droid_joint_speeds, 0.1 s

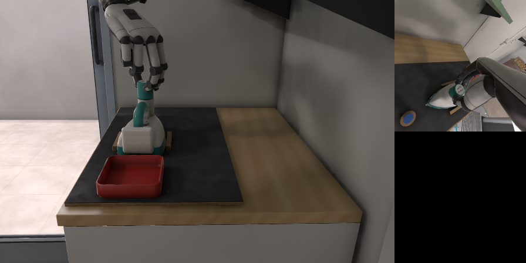R joints -8 40 71 -66 100 86, 710 -41 958, 1 0 -100, -17 -99 0, 32, tips 21 39 176, 34 92 178, 8 92 178, -14 57 90, -30 56 81. Torso joints 492. Base. Camera 84 -648 1157, 76 54 -36, 58 -81 1

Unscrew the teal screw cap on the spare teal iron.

[0.00, -0.36, 0.60, 0.13, -0.88, -0.15, 0.88, 0.001, 0.014, -0.001, 0.000, -0.027, -0.011, -0.001, -0.013, -0.001, 0.000, -0.001, -0.012, 0.000, 0.000, 0.000, 0.000, 0.000, 0.000, 0.00]
